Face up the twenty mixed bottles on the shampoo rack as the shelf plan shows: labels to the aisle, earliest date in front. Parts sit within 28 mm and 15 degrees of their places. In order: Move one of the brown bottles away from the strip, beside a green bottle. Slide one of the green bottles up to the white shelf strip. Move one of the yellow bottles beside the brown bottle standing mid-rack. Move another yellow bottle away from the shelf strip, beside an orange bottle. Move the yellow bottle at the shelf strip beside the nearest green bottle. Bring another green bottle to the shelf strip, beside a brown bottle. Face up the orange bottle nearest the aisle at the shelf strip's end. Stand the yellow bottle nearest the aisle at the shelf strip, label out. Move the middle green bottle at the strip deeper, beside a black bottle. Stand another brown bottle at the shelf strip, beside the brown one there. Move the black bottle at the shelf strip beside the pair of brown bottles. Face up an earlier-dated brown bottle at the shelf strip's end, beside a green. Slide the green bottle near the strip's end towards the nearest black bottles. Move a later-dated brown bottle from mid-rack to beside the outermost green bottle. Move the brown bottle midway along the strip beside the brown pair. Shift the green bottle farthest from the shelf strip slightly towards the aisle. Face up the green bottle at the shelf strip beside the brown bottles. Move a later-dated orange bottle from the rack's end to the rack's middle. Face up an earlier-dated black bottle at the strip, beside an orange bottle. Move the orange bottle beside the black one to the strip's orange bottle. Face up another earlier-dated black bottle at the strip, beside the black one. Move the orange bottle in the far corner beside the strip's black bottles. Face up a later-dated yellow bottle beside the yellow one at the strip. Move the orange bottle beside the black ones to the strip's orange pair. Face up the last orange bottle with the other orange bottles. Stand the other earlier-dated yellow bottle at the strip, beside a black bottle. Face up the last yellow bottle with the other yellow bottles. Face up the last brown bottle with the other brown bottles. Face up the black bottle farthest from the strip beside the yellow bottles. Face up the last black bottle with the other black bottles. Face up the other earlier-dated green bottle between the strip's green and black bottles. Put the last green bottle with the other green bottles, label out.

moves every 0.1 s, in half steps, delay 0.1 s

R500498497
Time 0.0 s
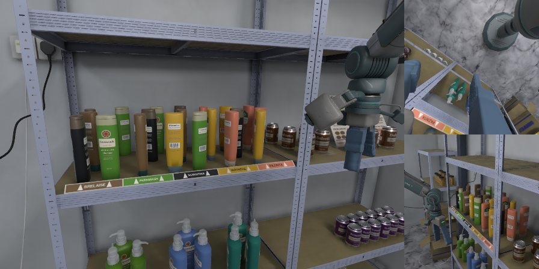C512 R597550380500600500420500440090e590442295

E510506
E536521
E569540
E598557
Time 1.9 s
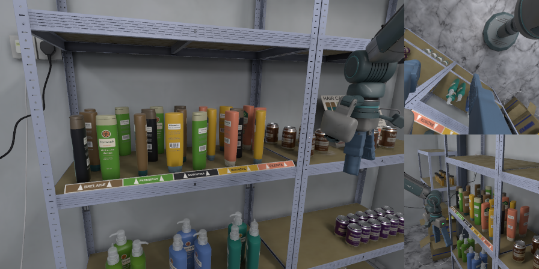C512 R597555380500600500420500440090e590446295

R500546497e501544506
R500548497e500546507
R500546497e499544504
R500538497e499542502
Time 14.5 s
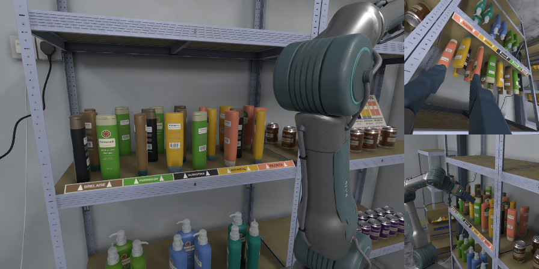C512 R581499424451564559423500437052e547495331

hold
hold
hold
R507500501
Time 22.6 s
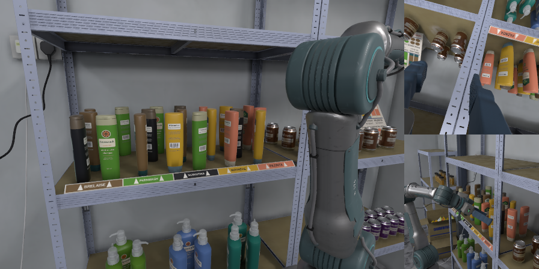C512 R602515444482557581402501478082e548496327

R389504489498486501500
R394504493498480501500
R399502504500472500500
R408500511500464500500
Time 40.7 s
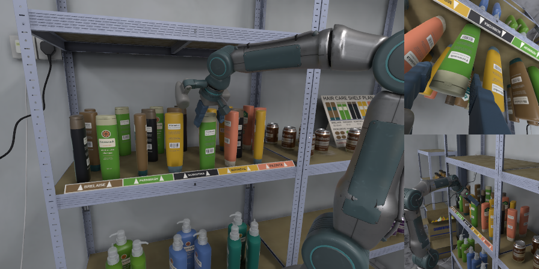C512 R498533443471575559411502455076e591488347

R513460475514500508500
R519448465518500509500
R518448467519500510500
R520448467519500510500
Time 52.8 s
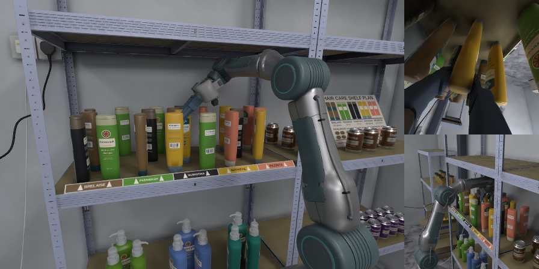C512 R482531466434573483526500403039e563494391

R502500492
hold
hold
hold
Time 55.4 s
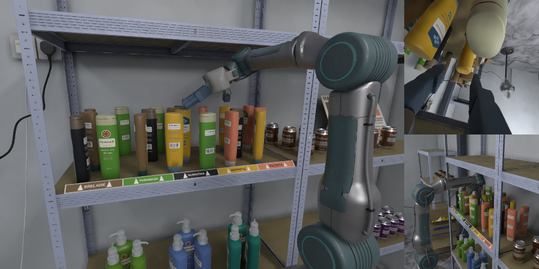C512 R484520441422562489514500401053e575487363

R465542493503500482500
R473536494502500484500
R478530497502500488500
R484520500501502490500
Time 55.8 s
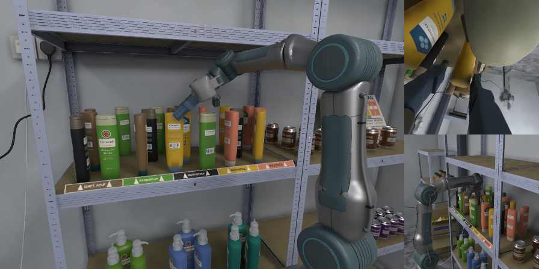C512 R477528440430571491514500401053e572488366

R488514502501500494500
R494506503501500496500
hold
hold
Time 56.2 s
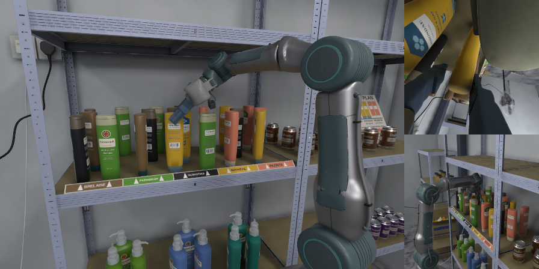C512 R475531441433573491513500401053e571488368

R502498498502500500460
R502498498502500500460
R502498498500500500460
R502496498500500502490
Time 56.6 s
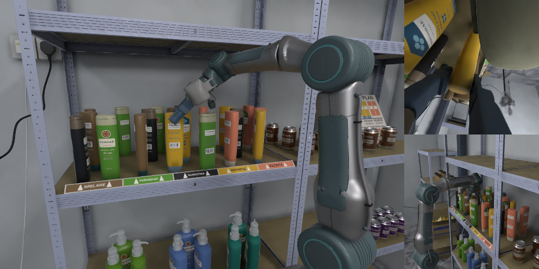C512 R475531441433573491513501401039e571488368

R502494498500500500490
R502482498500500500490
R502470498
R504474499
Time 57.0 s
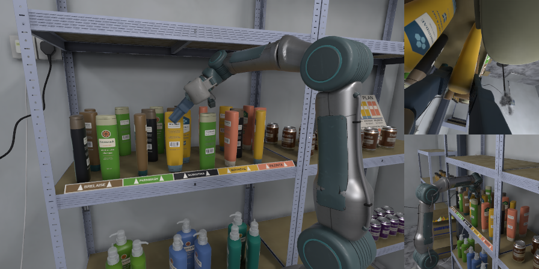C512 R475528441433573491513500401039e571488368

hold
R502494498
hold
hold
R502496498500508500500
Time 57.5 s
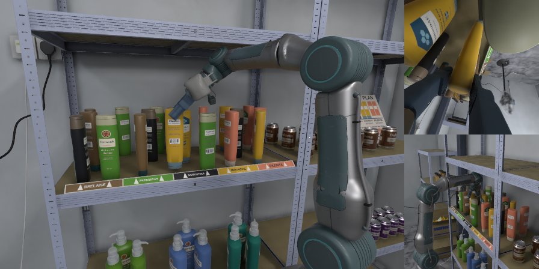C512 R476527441433573491513500401039e571488368

R502496500500518500500
R504496500500526502500
R504494502500532502500
R504496504500536500500
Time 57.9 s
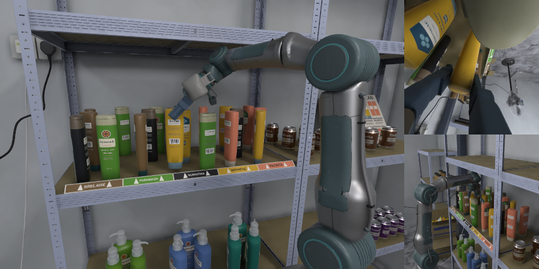C512 R476527442432573500499500400038e574487363

R504496504500536498500
R505496505500538500500
R505494507500538500500
R508494506501538502500
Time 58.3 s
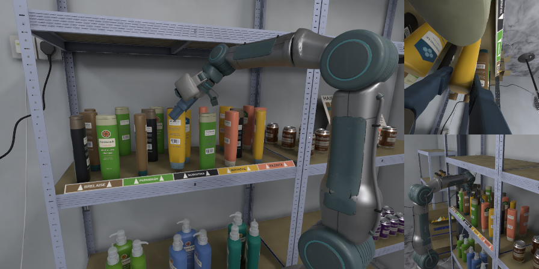C512 R476527443435573519472499404038e578487357

R509496508501538502500
R510496513500538500500
R514494520500538500500
R525494529500538500500
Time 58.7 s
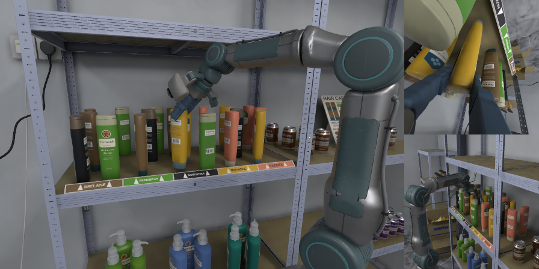C512 R477527446442573536446499416038e580487355

R537494535501536502500
R547496542501530502500
R555496544500526500500
R557496544501522499500
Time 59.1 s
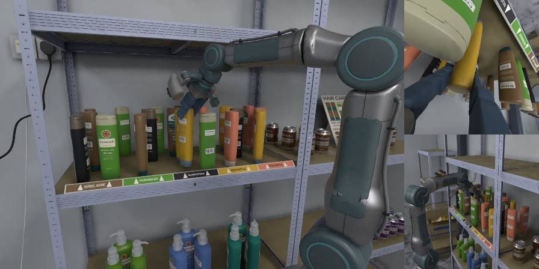C512 R485527454452573549428498431038e581487354

R555496543501518498500
R554496544500518500500
R552496553500522500500
R544496566501528498500
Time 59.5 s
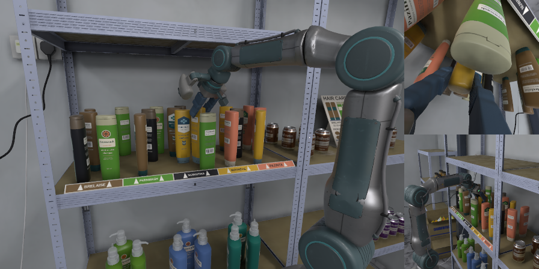C512 R496527464459573555419498442038e580487355

R537496576501534498500
R532498576501538498500
R533496572503538499500
R534494564502536501500
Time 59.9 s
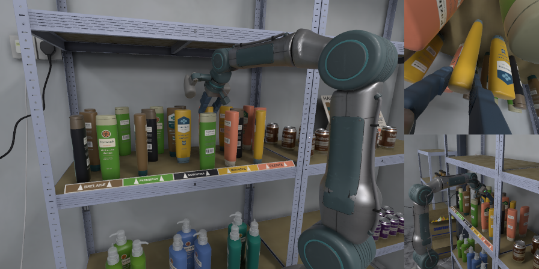C512 R504527480474574563407499463038e574487363

R532496555502532501500
R524500542502524501500
R515504528502516498500
R508506513
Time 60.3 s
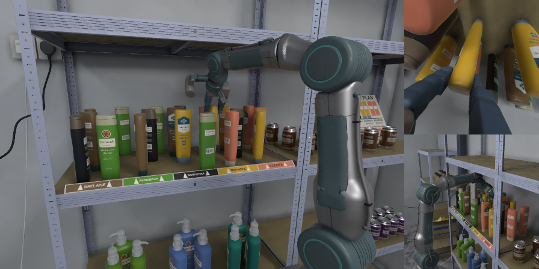C512 R509527491487573567401498483038e569488369

R503508505
R502508498
R503508496
R503504496
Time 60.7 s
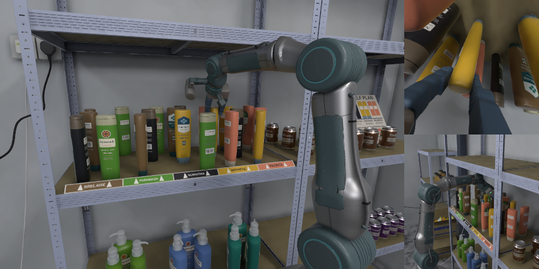C512 R510530492489573567401499485038e569488370

hold
hold
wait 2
R500500498498500500515
R498500498498500500507
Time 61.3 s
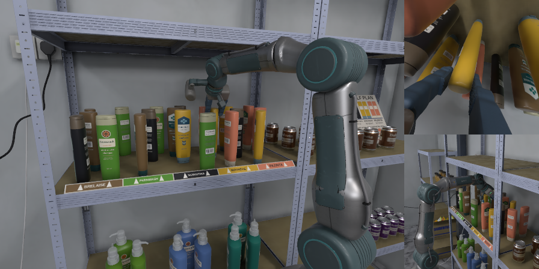C512 R510530492489573568401499485038e569488370

hold
R500498498
hold
hold
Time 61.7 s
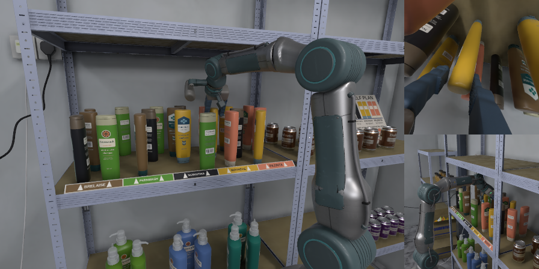C512 R509531492489573567401499485045e569488370

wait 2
R504482486508500501500
R506464473514500502500
R508450461518500503500
R508452461520500501500
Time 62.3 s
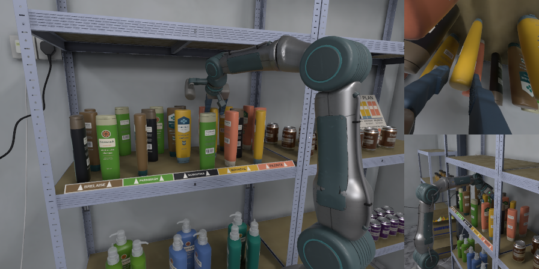C512 R510526489488569572401499485045e573487364

R509454463520502501500
R514456462518504503500
R535468461512508502500
R556482462506514501507
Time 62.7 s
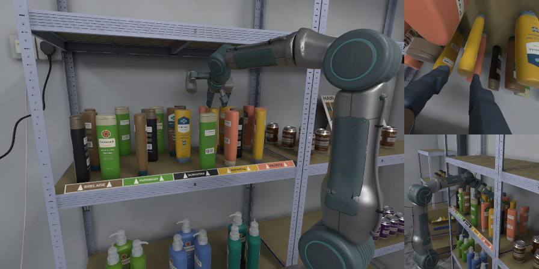C512 R512517481489558580401500487045e580487355

R576492460502520500500
R591496457500524498500
R599496456500526498500
R599498456500526500500
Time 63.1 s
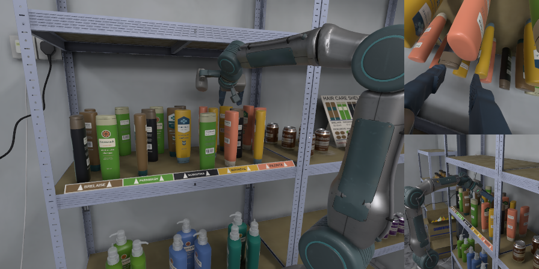C512 R528516472501557582400500501052e588488345

R595498456500524500500
R589498459498524498500
R575498467498520498500
R555500475500516500500
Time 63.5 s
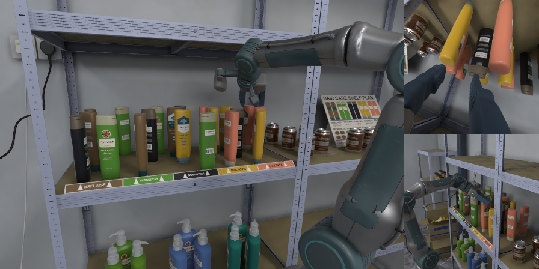C512 R548516464515557581402500518053e594490335

R530498486500510500500
R511498494
hold
hold
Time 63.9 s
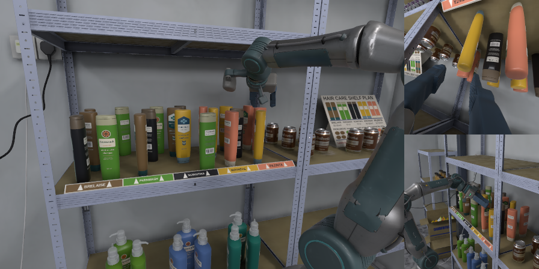C512 R553516461519557580403500523052e595491334

hold
R503516514492500502500
R507536529484502504500
R509546539480502503500
